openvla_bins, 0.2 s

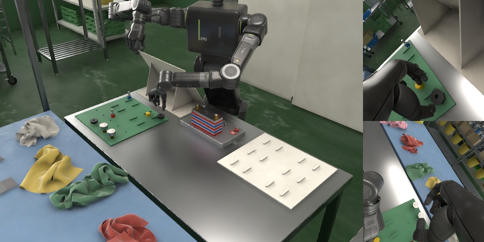R -198 -322 1641, 2 85 53, -26 51 -82, 16, tips 17 25 106, 17 69 108, 7 43 74, -10 40 66, -21 39 60. L -112 -80 1821, 2 85 52, 54 43 -72, 49, tips 15 -15 124, 24 -79 125, 6 -79 126, -10 -40 66, -22 -39 60. Base. Camera 968, -2 -85 -52

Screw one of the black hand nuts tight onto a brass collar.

128 128 128 128 128 128 44 128 128 128 128 128 128 128 128 128 128 128 128 128 128 128 128 135 133 128 128 128 130 128 128 128 128 128 128 128 128 128 128 128 128 128 128 128 128 128 128
